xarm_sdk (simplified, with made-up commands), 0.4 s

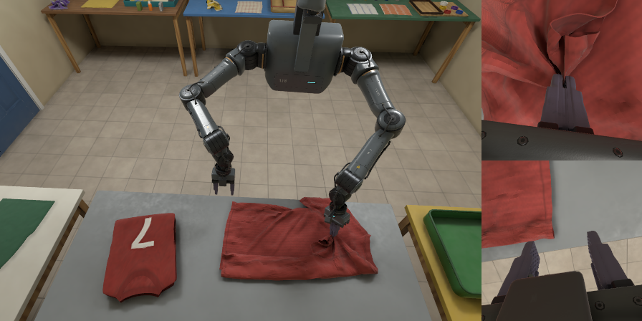R 566 -287 943, 14 1 -99, 7 -100 0, 60. L 645 214 827, 34 9 -94, -65 -70 -31, 2. Base. Camera 1213 -123 1937, -64 -9 -76, -13 99 0
right.set_servo_cartesian([565.5, -286.6, 942.9, 179.7, -8.1, 4.2])
right.set_gripper_position(544)
left.set_servo_cartesian([644.6, 213.6, 827.1, -161.9, -10.3, -46.4])
left.set_gripper_position(21)
base.move(0.0, 0.0, 0.0)

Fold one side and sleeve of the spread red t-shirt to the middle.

right.set_servo_cartesian([565.4, -286.6, 942.8, 179.7, -8.1, 4.2])
left.set_servo_cartesian([643.2, 210.2, 817.9, -160.2, -12.3, -41.4])
left.set_gripper_position(3)
